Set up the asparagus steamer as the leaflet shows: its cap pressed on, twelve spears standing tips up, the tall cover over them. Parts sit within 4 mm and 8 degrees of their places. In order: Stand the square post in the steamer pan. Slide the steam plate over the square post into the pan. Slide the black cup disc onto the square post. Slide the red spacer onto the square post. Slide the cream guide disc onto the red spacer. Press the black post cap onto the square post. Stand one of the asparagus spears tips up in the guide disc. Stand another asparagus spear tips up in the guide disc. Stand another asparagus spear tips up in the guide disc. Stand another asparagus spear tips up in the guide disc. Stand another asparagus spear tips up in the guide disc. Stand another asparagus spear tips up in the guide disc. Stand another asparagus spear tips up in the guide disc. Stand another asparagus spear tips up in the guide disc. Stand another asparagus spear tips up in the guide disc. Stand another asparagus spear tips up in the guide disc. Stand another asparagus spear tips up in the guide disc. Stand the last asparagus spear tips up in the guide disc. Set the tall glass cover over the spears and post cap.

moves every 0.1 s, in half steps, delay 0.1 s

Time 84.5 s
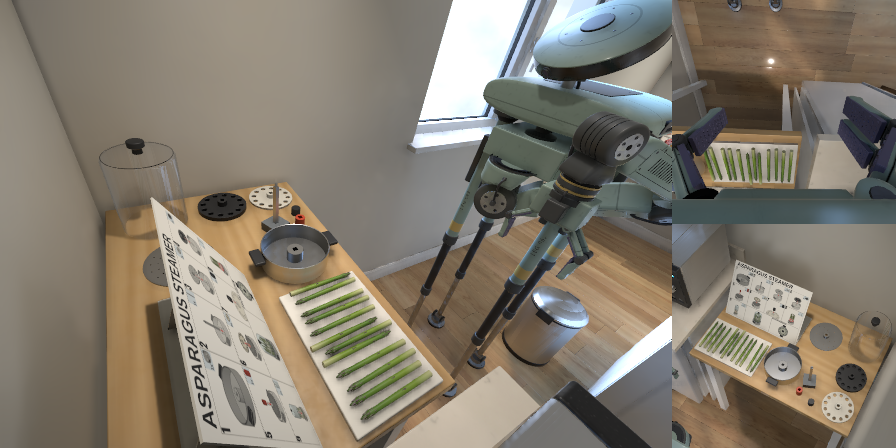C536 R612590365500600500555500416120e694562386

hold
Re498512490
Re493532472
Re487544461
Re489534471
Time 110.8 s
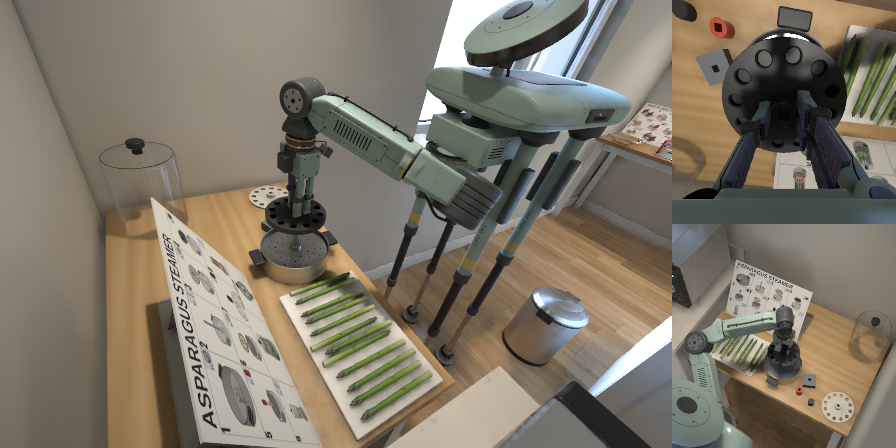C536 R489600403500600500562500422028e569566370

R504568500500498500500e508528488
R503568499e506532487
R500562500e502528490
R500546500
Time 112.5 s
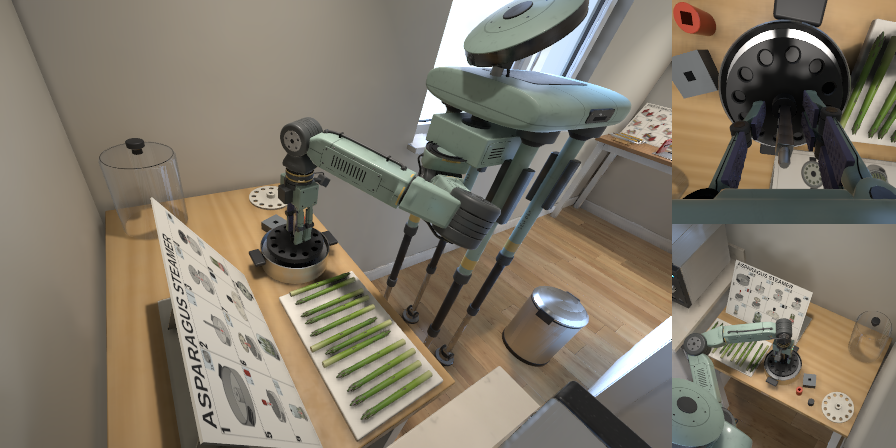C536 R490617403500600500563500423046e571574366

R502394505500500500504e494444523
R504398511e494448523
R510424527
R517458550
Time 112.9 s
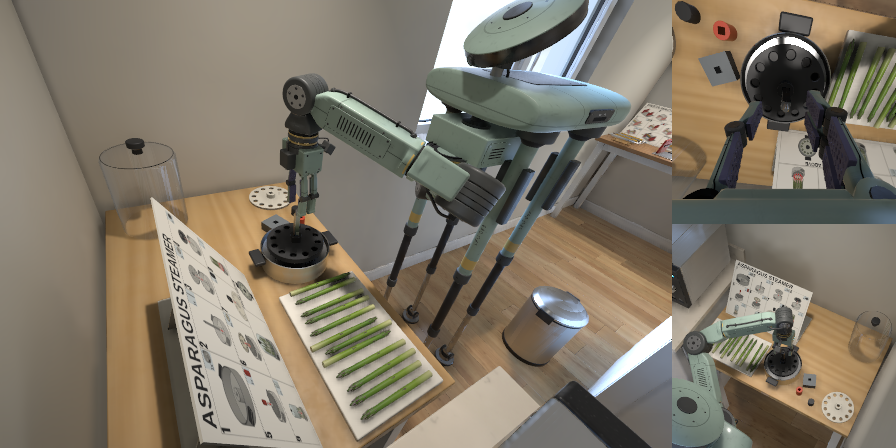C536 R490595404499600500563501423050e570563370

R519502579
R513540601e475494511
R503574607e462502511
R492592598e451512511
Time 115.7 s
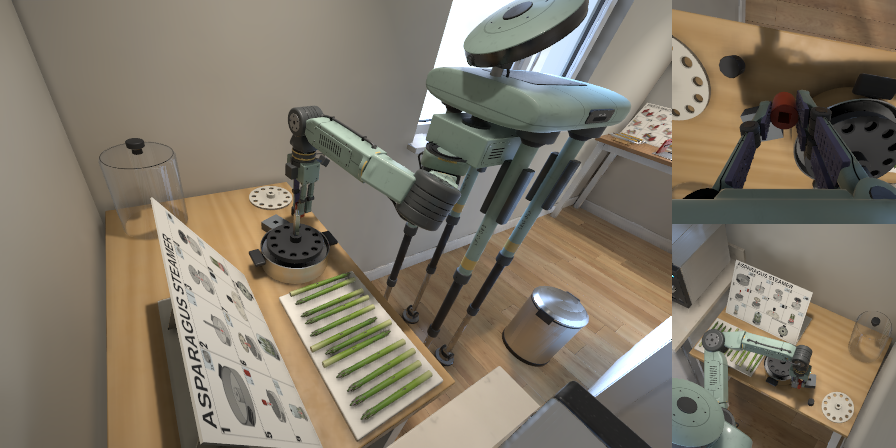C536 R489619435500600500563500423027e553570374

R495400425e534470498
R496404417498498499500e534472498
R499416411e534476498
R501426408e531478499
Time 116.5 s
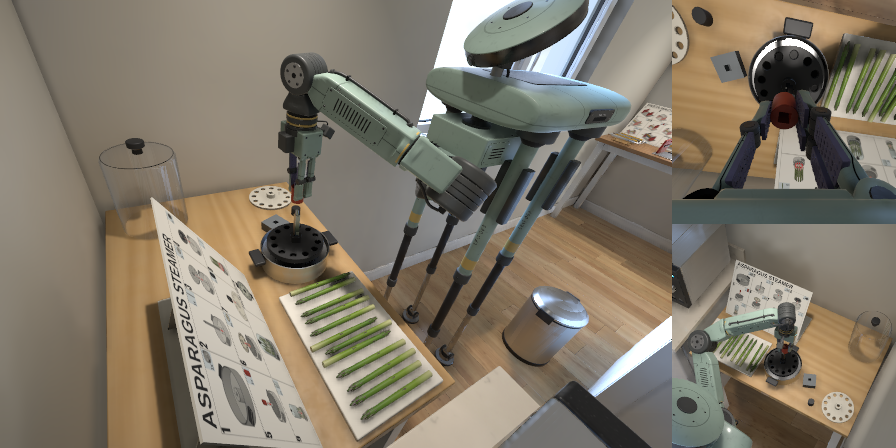C536 R489589404500600499564500423028e566562372

R501524494
hold
hold
hold
hold
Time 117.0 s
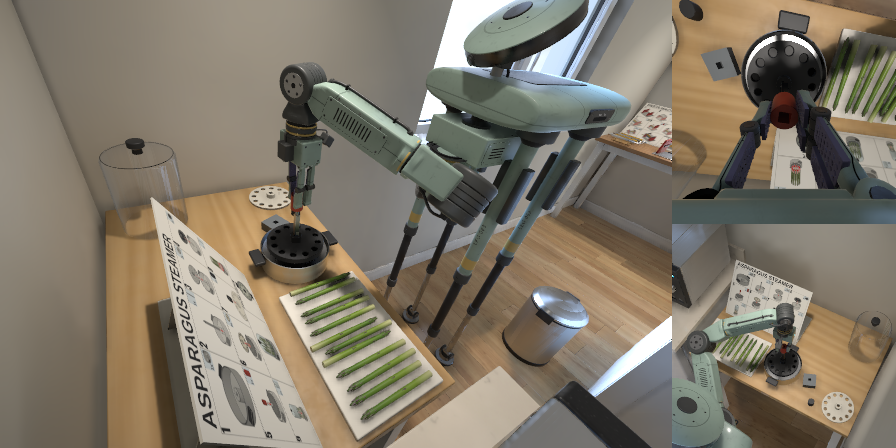C536 R489593402500600499564499423028e567564371

R501510503
R501520503502500501500
R502528501
R500526500
R500516500
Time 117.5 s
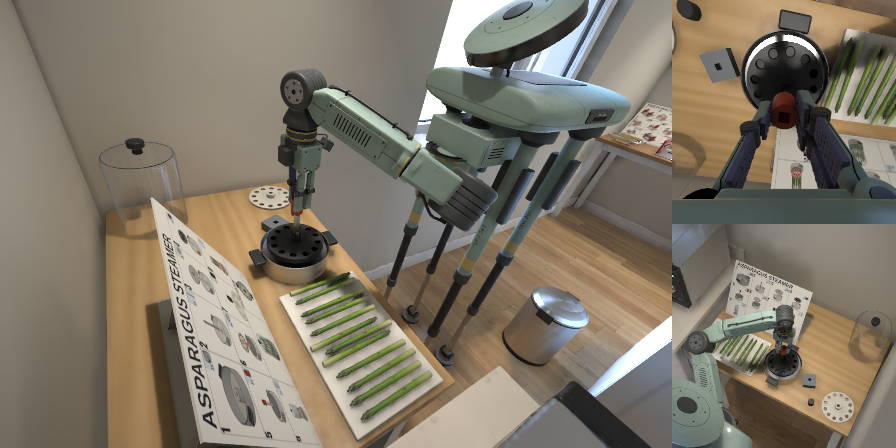C536 R490596403500600500564500423028e568566370

R500506500
hold
hold
R500520500e503504497
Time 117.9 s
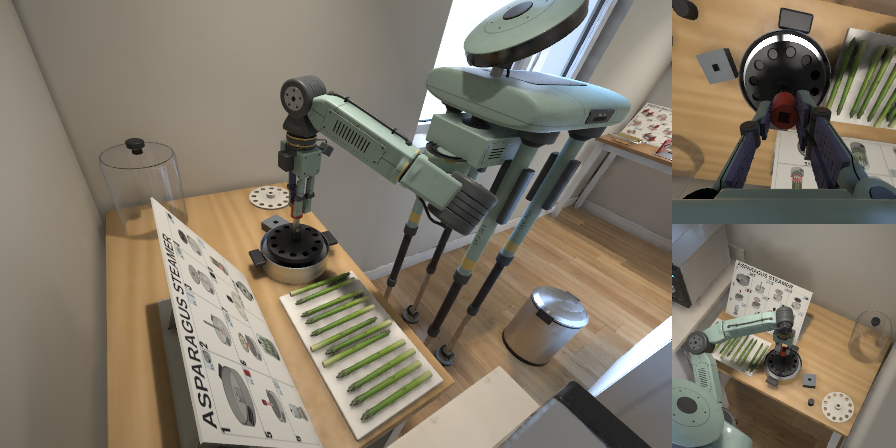C536 R489599403500600500564500423028e568568369

R500542500e505512494
R500556500
R502558501500500500500
R500548500
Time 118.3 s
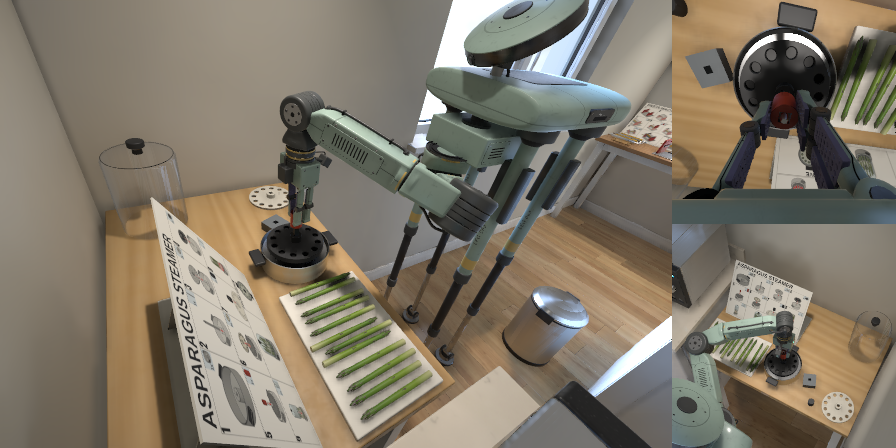C536 R490607403500600500564500423028e569570368

R500534500
R500518500
hold
hold
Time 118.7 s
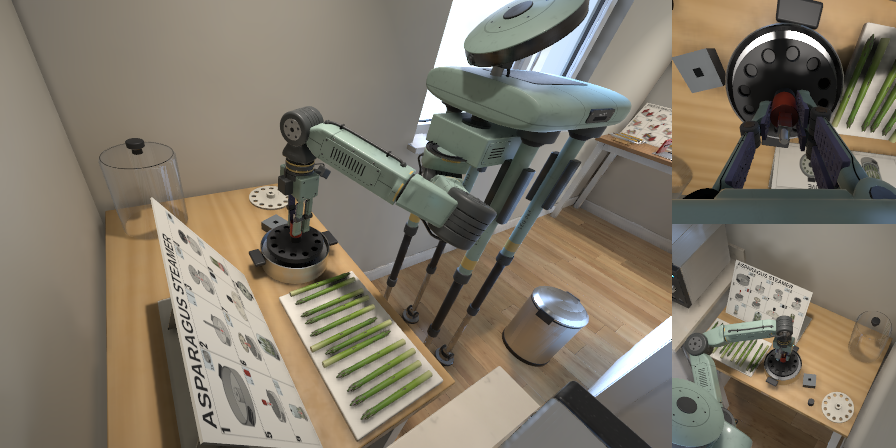C536 R490613403500600499564500423028e569574367

R500504500501500498510
R500504500500500500508
R500502500500500500500
hold
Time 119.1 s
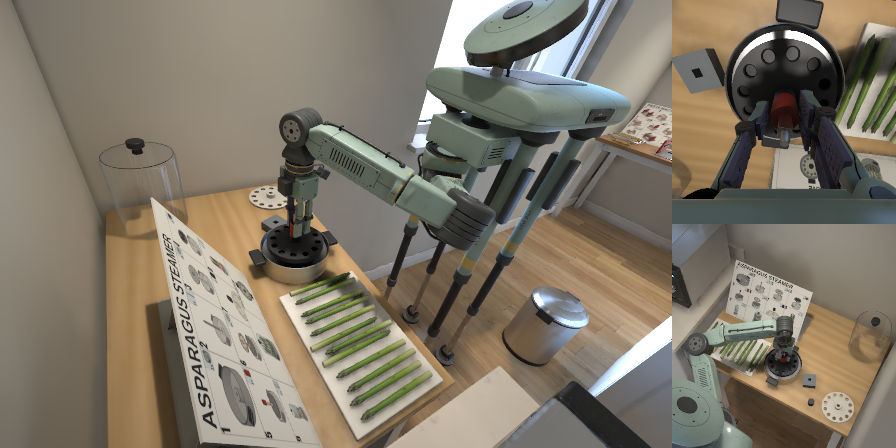C536 R490614403500600499564499423036e569575367

R500486500500500500510
R500462500
R500434500500500500514e496462514
R500414500e493452519
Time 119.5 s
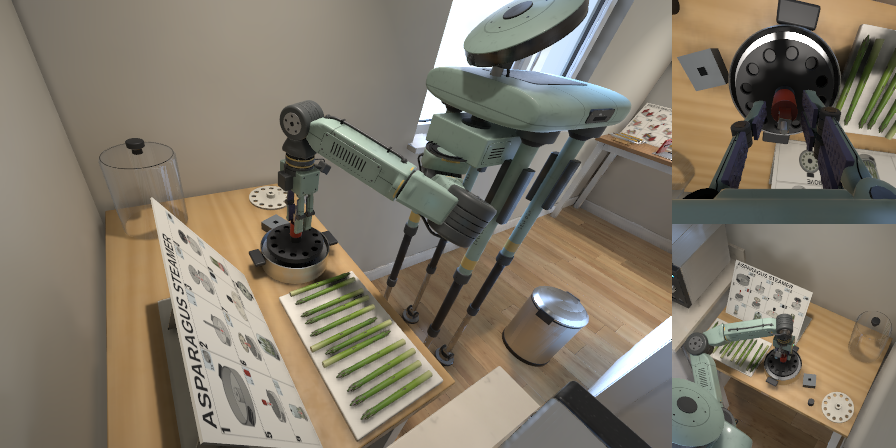C536 R490608403500600500564500423045e569573367

R494416513e485454522
R489438533
R478468562
R464496592
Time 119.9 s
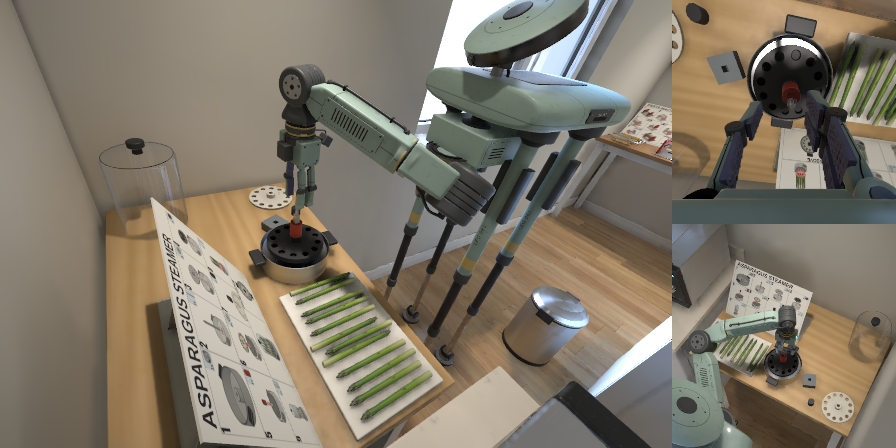C536 R488593407500600500564500423050e566564371

R457518612e427484539
R455532622e423486544
R454538624e418494548
R452544623e417502552
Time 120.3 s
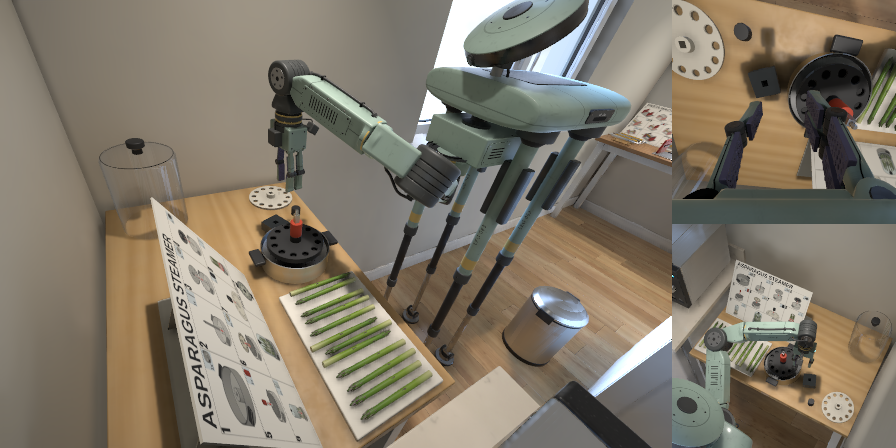C536 R479597431501600499564499423050e551561379

R454548620e419508557
R455552618e421512561
R455558616e424518564
R456566614e427522568
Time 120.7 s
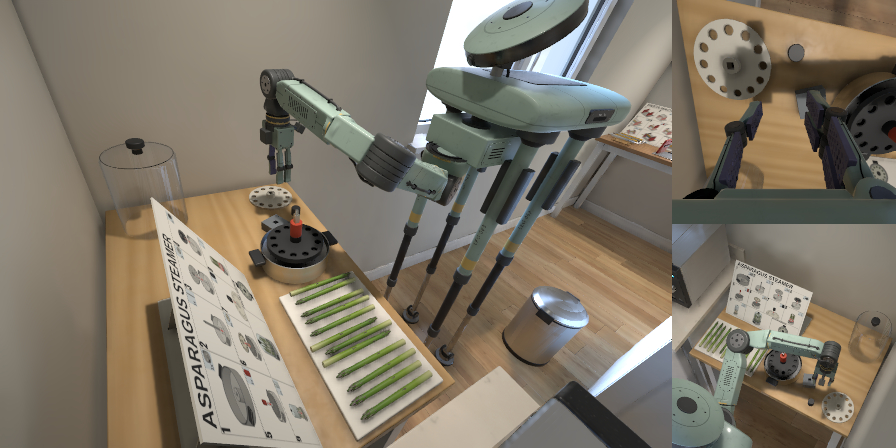C536 R469608456501600499564499423050e533561392

R461576599
R469584578
R479584554
R490570526e482530510
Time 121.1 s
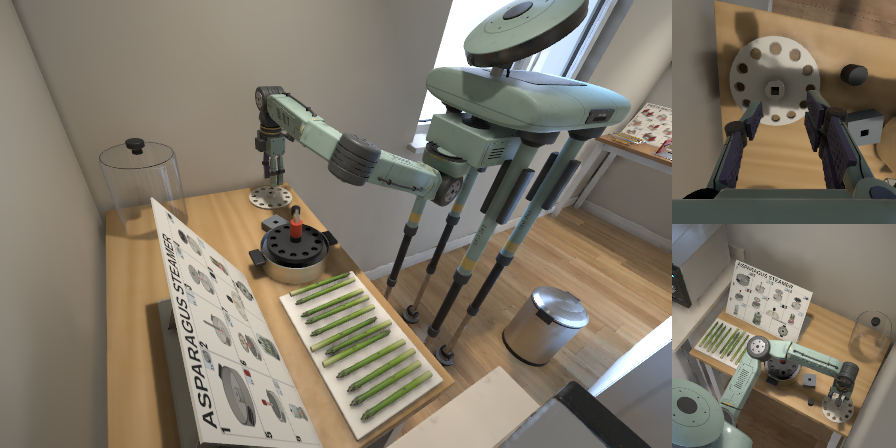C536 R462624476501600499564498423050e519568405

R497546507
R498520499
hold
hold
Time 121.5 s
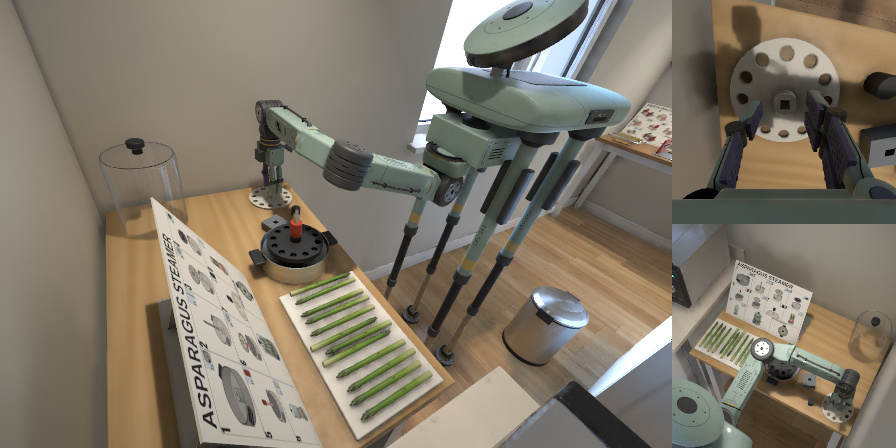C536 R461632478501600499564499423050e516572407

hold
hold
R501514498502500501500
R503526499
R503530499
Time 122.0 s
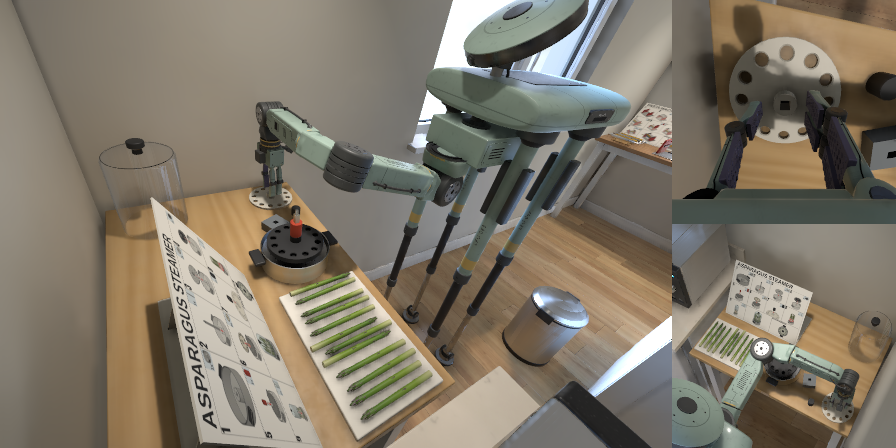C536 R461634477500600500564500423050e516573406

R502524501500500500469
R500514500
R500506500
hold
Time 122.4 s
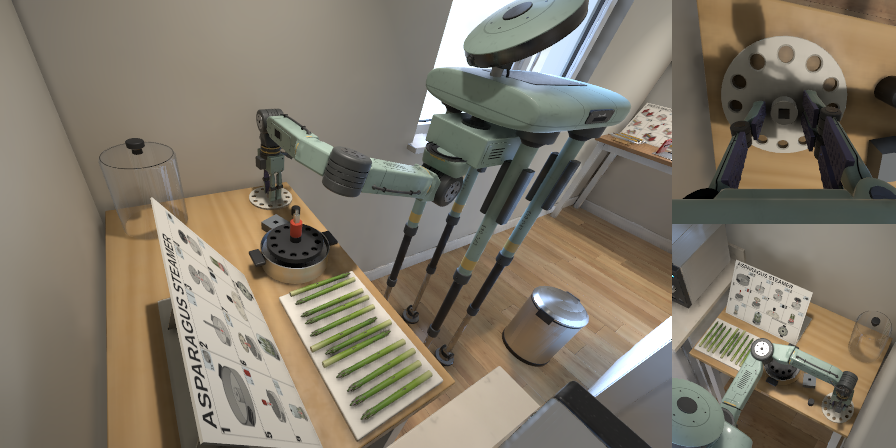C536 R461638477500600500564500423038e516576405

hold
hold
R501476498
R504450491e513470495
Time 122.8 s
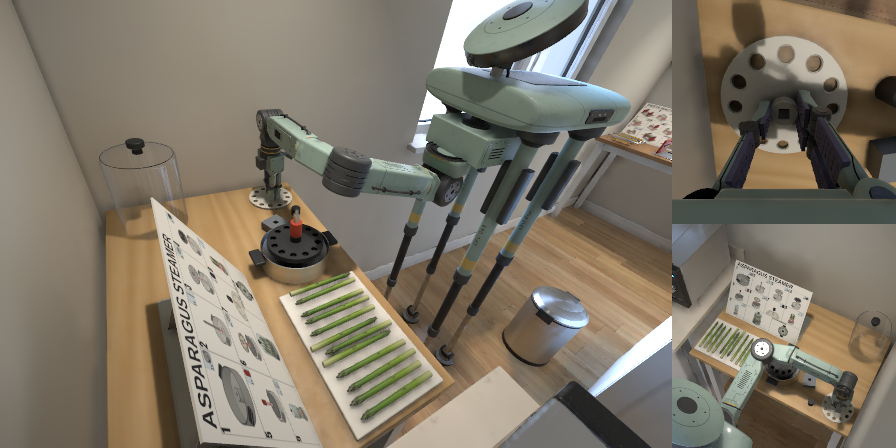C536 R461638477500600500564500423028e516576405

R512422468e530456478
R523408445500502500500e544456463
R532408420500504500500e557462447
R539414406500506500500e567466441
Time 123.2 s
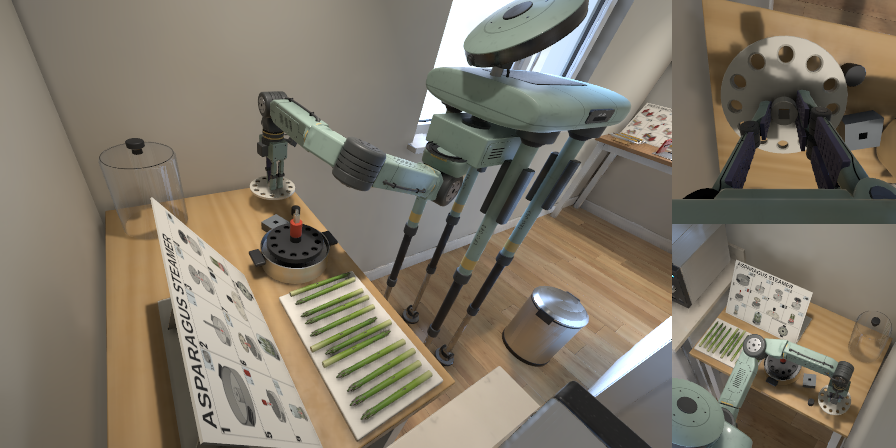C536 R465621469499600501563501422028e521568401

R541422398500506500500e572472439
R541424391499506497500e573478441
R543428388499508497500e576484445
R543434388499508497500e575488451
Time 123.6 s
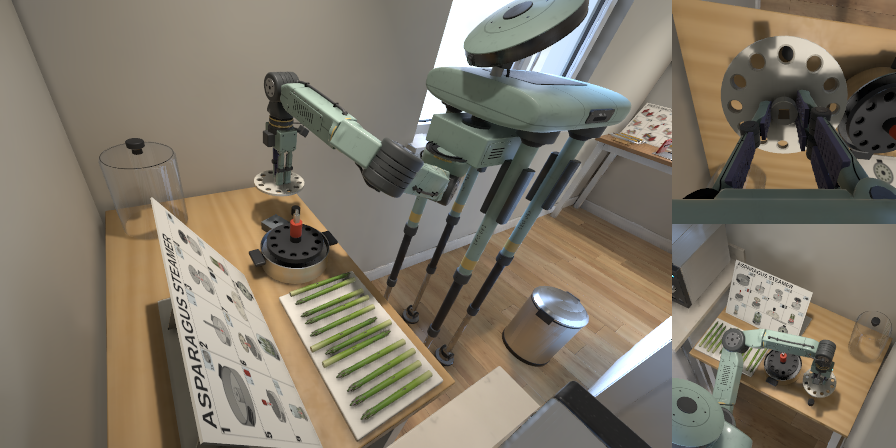C536 R473605448499600501560501420028e537562388

R541440387498508499500e574494455
R542442381498508499500e574496459
R540450380499506497500e572502463
R538462383499504497500e568506467
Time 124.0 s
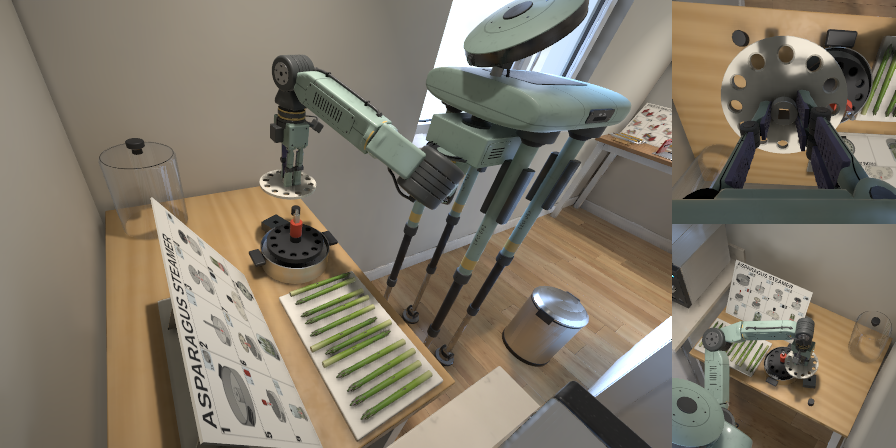C536 R482592424499600500555501416028e553561378

R533486399e555514470
R525508421498502499500e545520474
R516530450e530526478
R508538477e517522486
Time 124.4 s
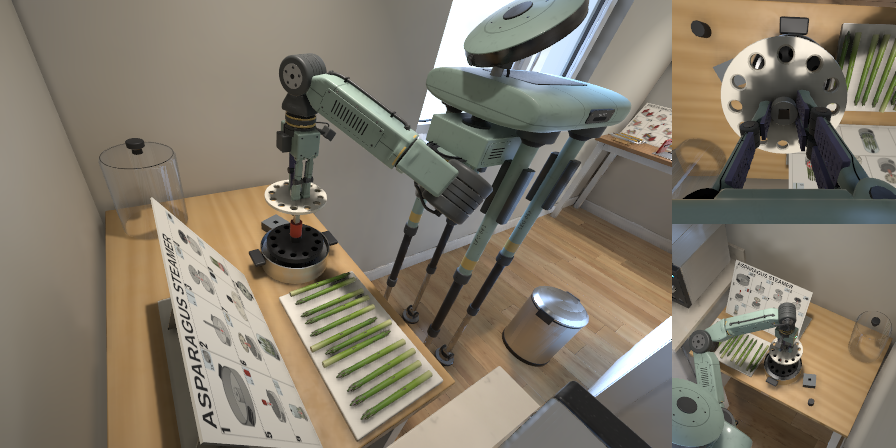C536 R489590404500600500553500415028e565563372

R501526494500500500500e508512493
hold
R500500500
hold
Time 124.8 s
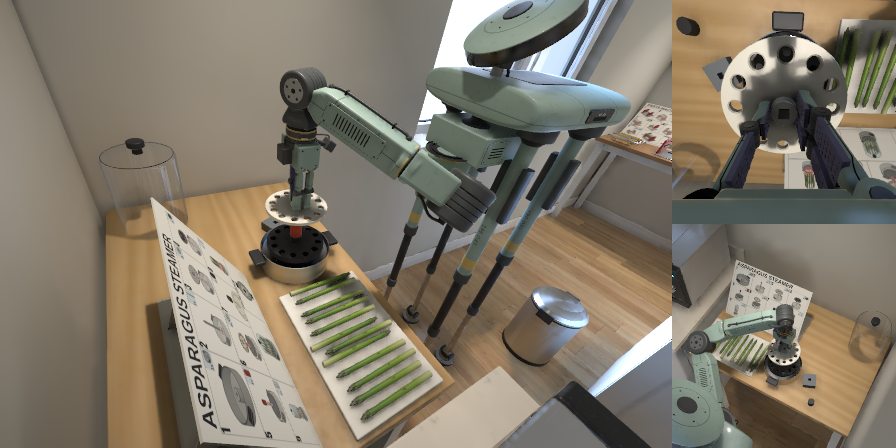C536 R489595403500600500553500415028e567566370

R500502500
R500508500500504500500
R500518500500506500500
R500526500
R501528498e510500498
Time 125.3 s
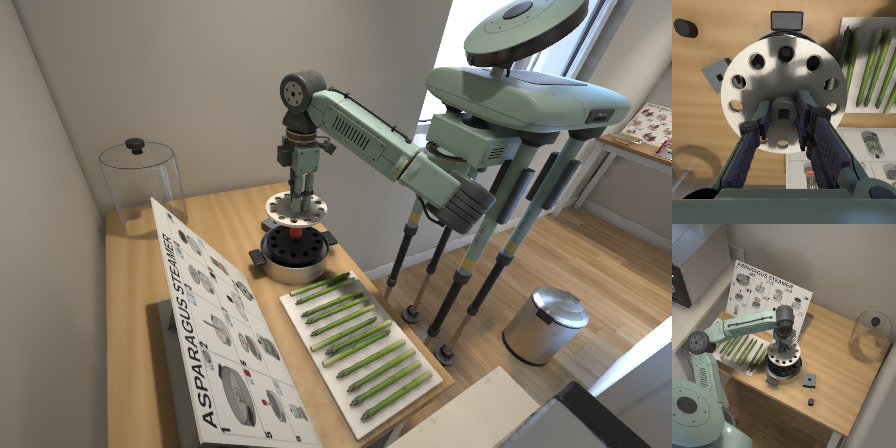C536 R489597403500600500551500414028e567568369

R501518498e511492501
R500506500
hold
hold
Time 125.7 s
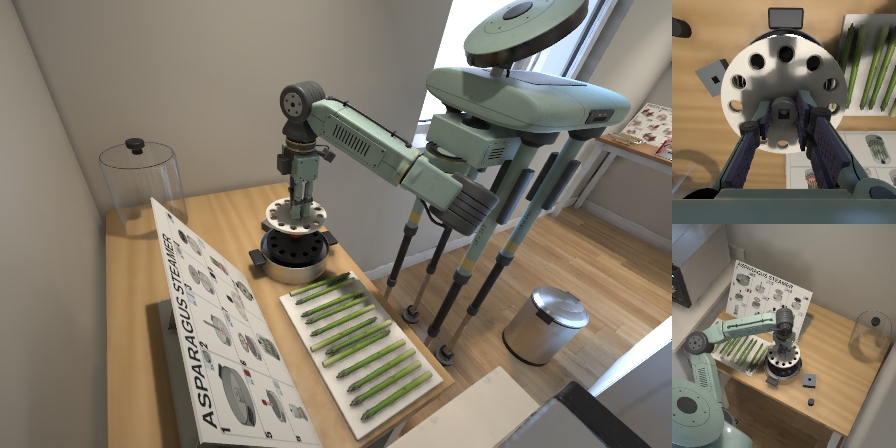C536 R489601403500600500551500414028e568568369

hold
R503508499
R503518497500498500500
R503524499
R502520501
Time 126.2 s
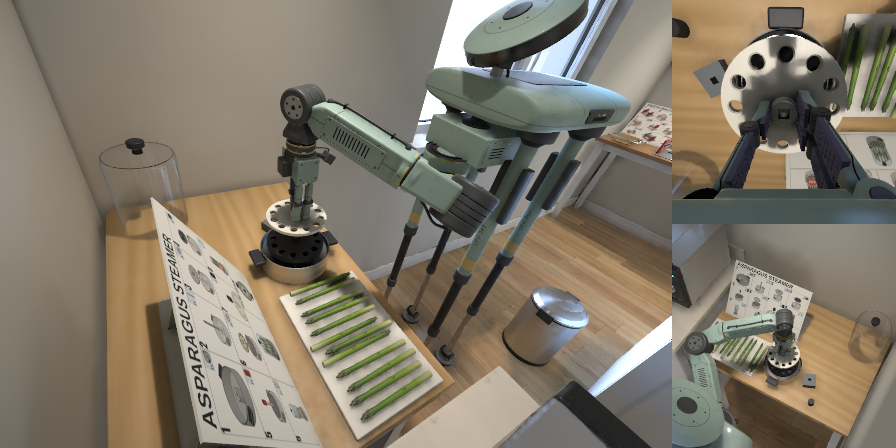C536 R490603403500600500551500414028e569569368

R500512500
hold
hold
R500504500500500500510
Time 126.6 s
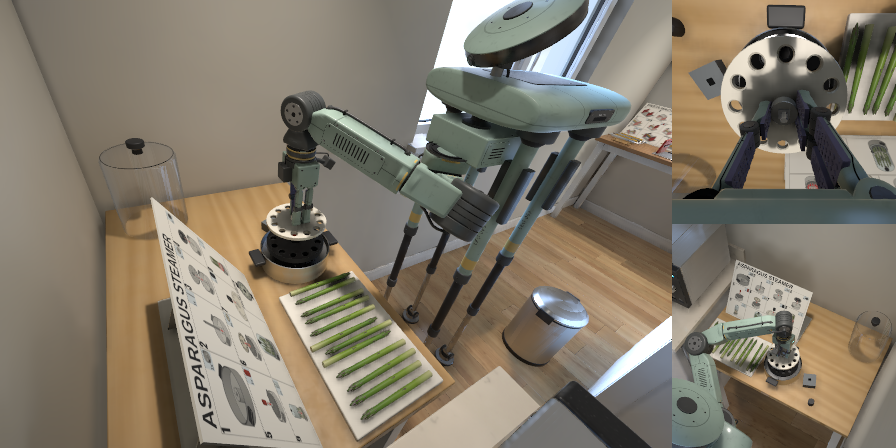C536 R490605403500600500552500414028e569570368

R500504500500500500508
hold
hold
R501488498500500500514
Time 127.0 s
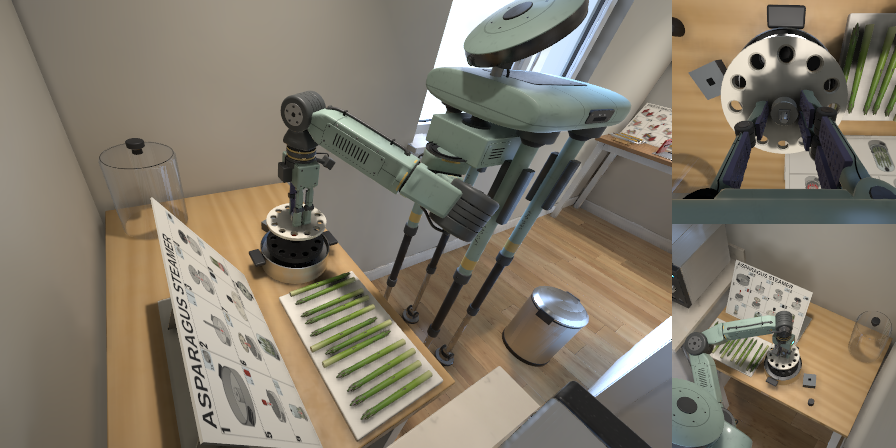C536 R490606403500600500552500414036e569570368

R501464498
R499442506e493466515
R500434520499504502500e490462517
R497452545501512507500e490474513
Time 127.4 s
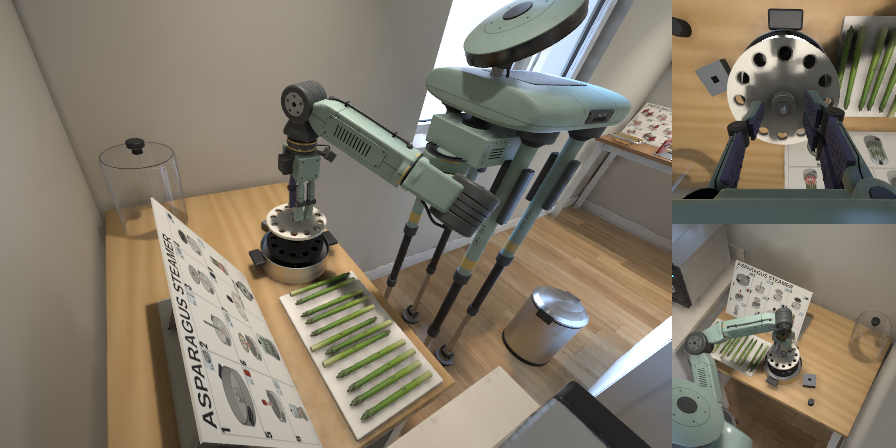C536 R490599403500600500552500414050e569567369

R494480574500522513500
R495510597500532520500
R494532609500538524500
R493548611499540526500e478528496
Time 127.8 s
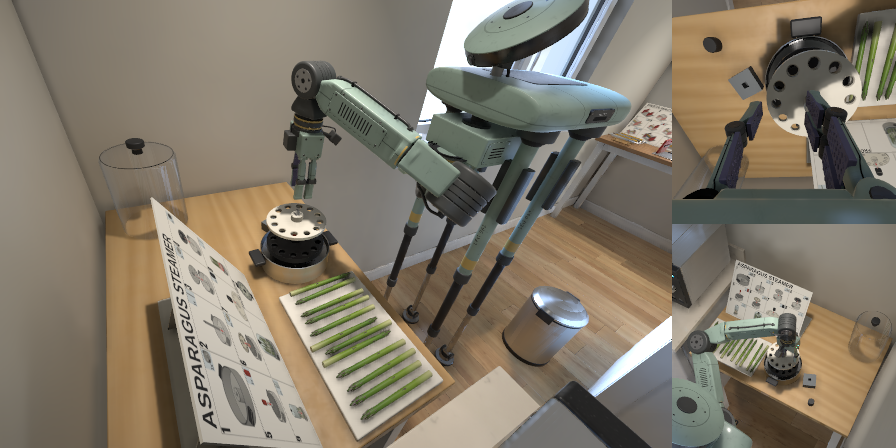C536 R489594417491600501538504408050e566565371

R494558609496540527500e474528499
R496568610496542527500e467532500
R494576605494542528500e462534502
R494582590493538525500e463532505
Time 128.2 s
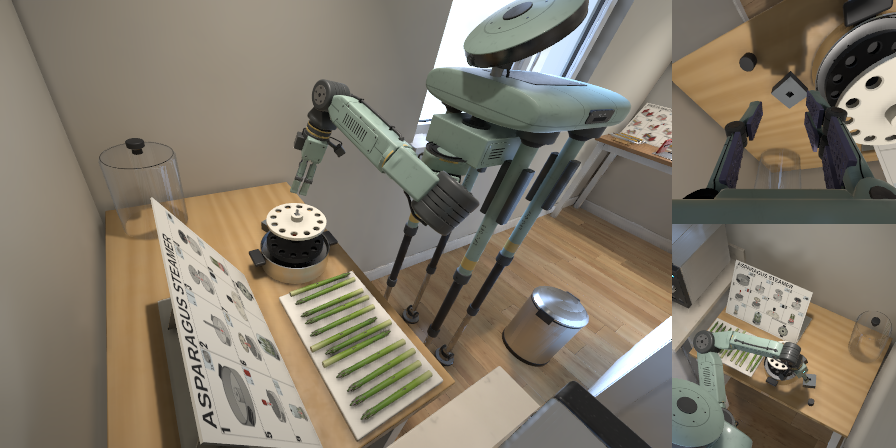C536 R488605440473596503509506401050e560570371

R497592578494530522500e464534506
R498584552497520516500
R499572526
R500546509
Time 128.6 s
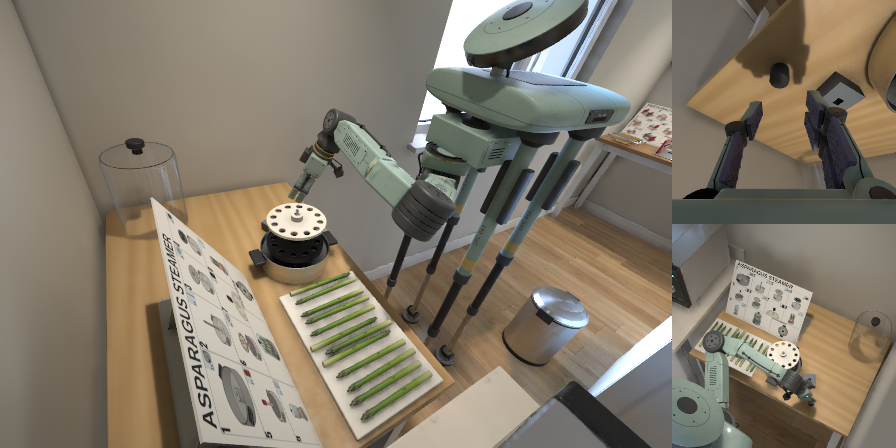C536 R487623456459591506486500401050e552577372

R499522502
hold
R501500498
hold
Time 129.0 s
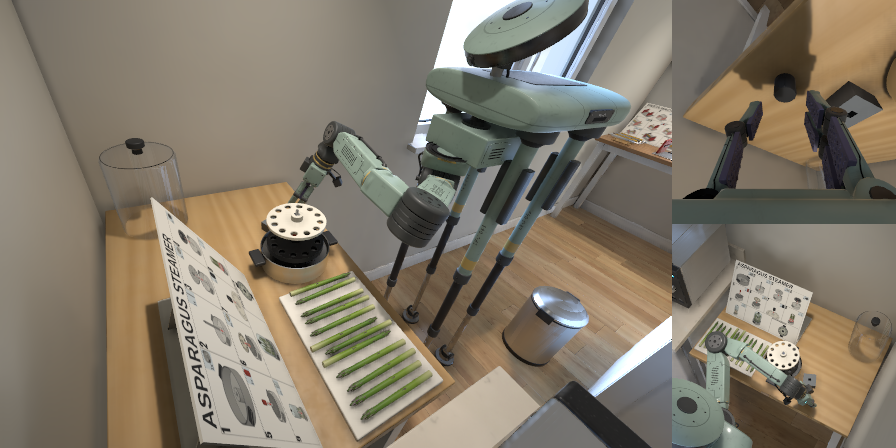C536 R486629457458591506485500401050e551580372

R501510498500502500500
R501526498
R501536498
R503538499e501508498
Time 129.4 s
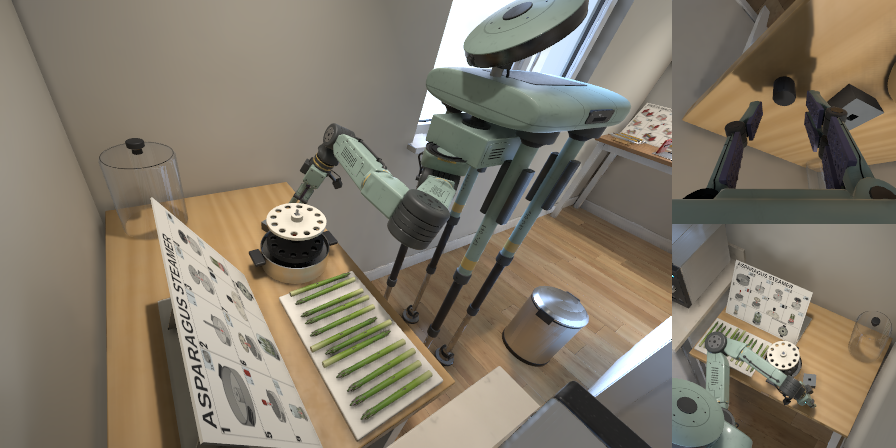C536 R487631457458591507484500401050e551581371

R503528499498500499469e498504499
R503514499e499504497
Re498504499
hold
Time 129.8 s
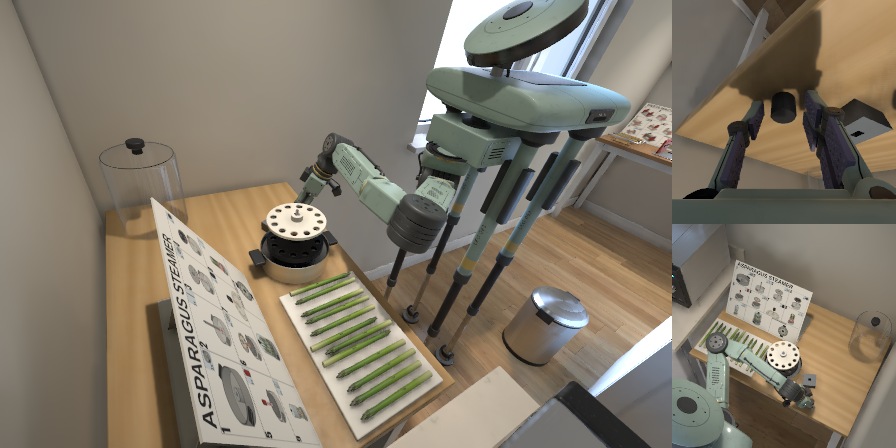C536 R487637457459591506484500401043e551583371

hold
hold
hold
hold
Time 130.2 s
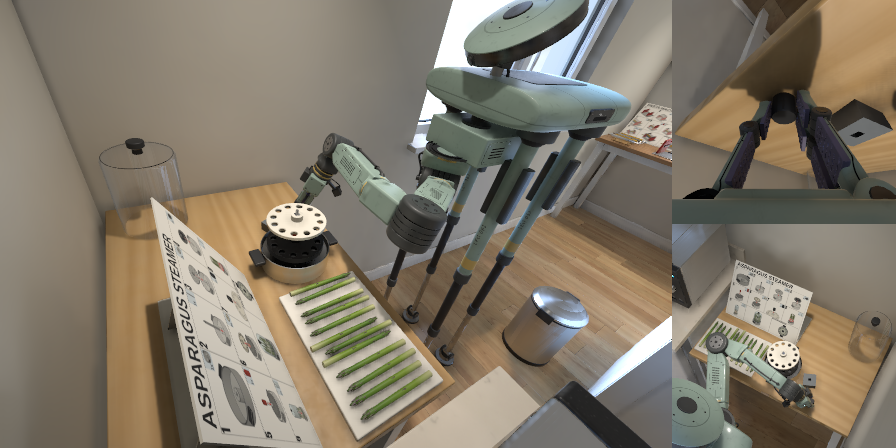C536 R487637457459591506484500401028e551583371

R501478498
R501454494
R504428478e530472492
R506410459e549470485
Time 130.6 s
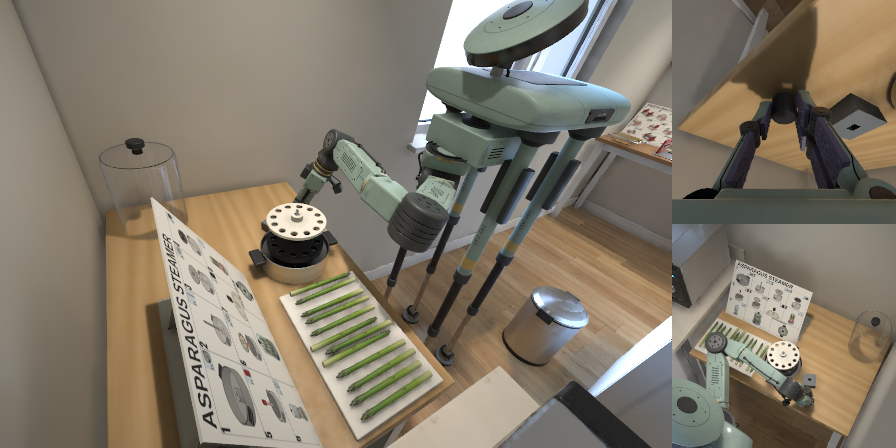C536 R487633456459591506484499401028e552581371

R507404437e565480477
R510406421e573490476
R511412410500500500500e574496479
R509416405e567500483
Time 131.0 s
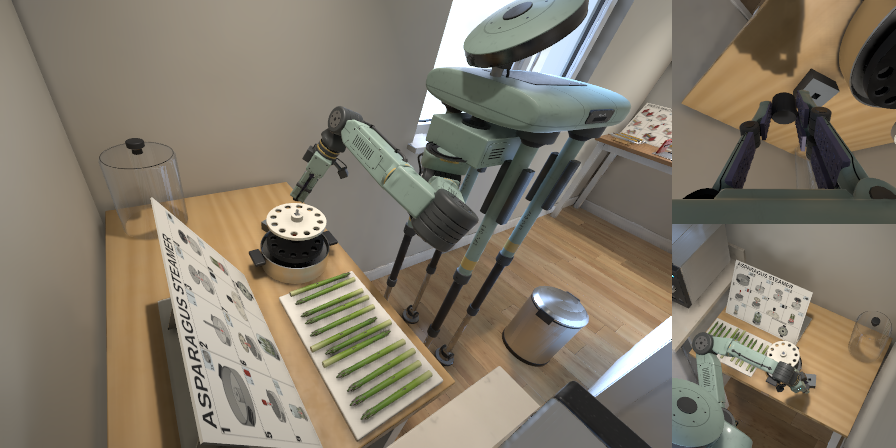C536 R489613444458591506484500401028e564577367

R507420400e561502486
R506426397e553504489
R505436394e548506491
R503448393e541510492
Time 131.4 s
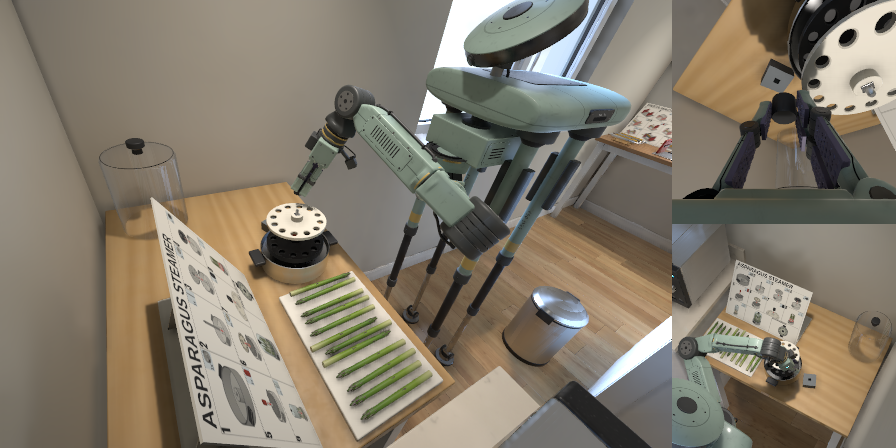C536 R491597424458591507484500401028e577578364

R501474408e536510494
R499500431e525518494
R499522460e513522495
R500532480e511526494
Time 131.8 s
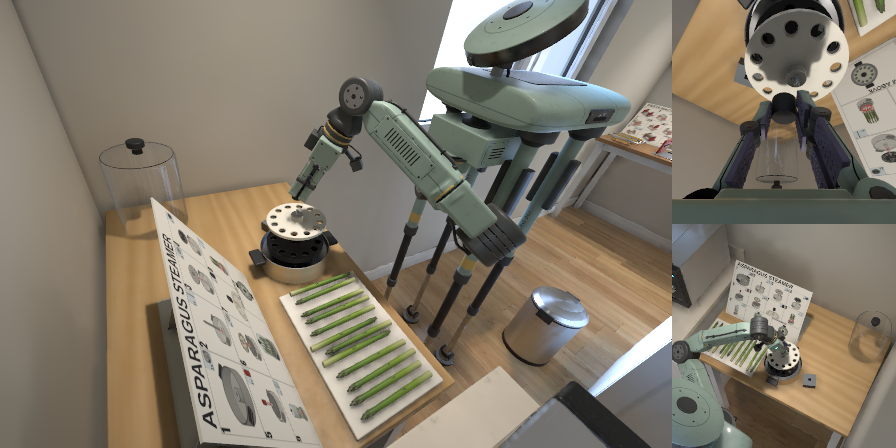C536 R492590405458591507484500401028e585580363

R500524496e505512498
hold
R500500500
hold
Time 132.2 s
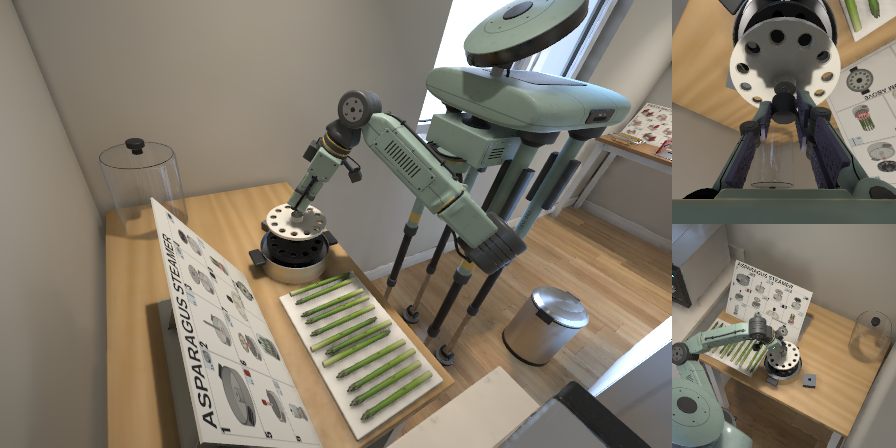C536 R491595403458591506484500401028e586584362

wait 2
R501508498
R502516496
R502520496
R503520499
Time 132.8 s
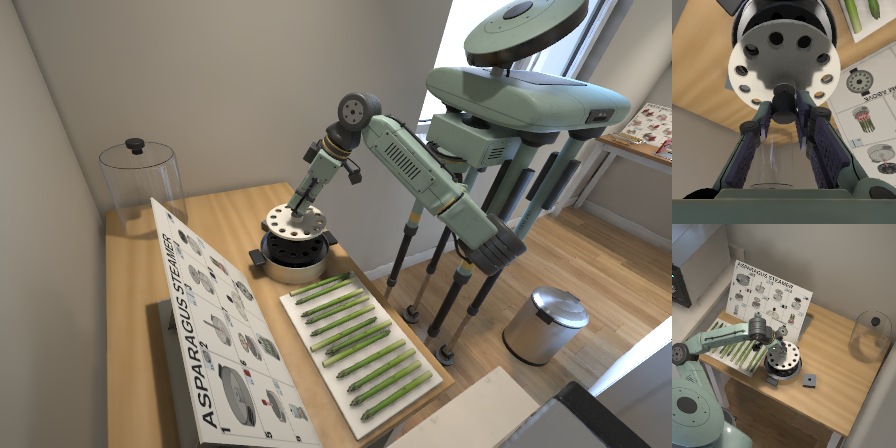C536 R492596402458591506484500401028e587585362

R502520501
R500516500
R498516499
R498514499
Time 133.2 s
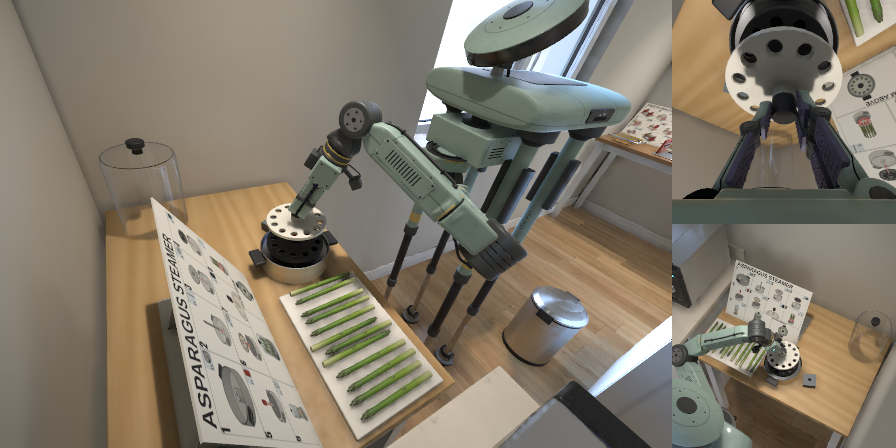C536 R492599402458590506484500401028e588587361

hold
hold
R497502501
R497490501
R498478499
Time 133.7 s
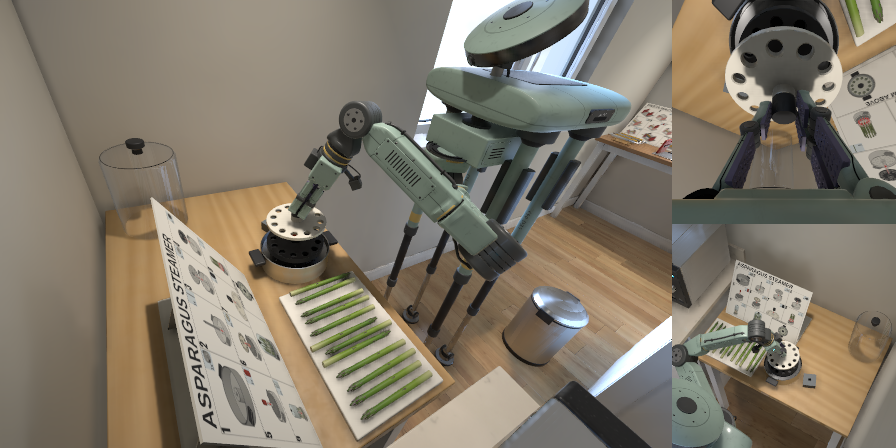C536 R492599402458591506484500401028e588587361

R500472500
R502482501
hold
R500498500
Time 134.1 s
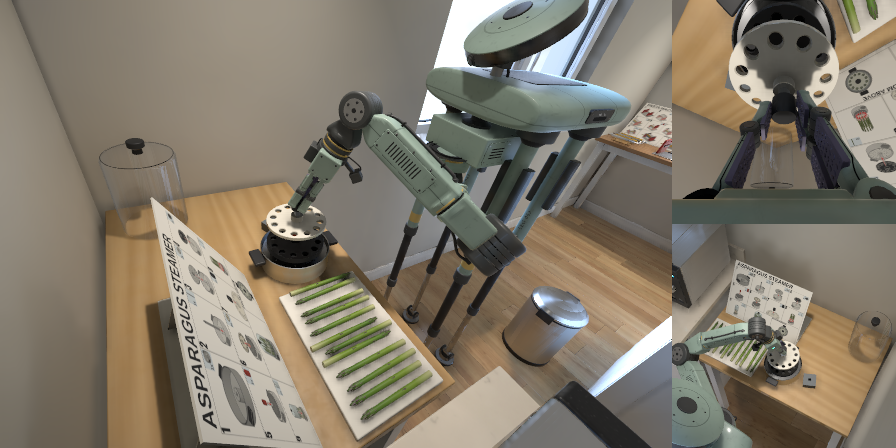C536 R492595402458591506484500401028e586585362

hold
R500500500
R500510500e504500500
R500518500e507506499
R500522500e507508499
R500522500e505512498
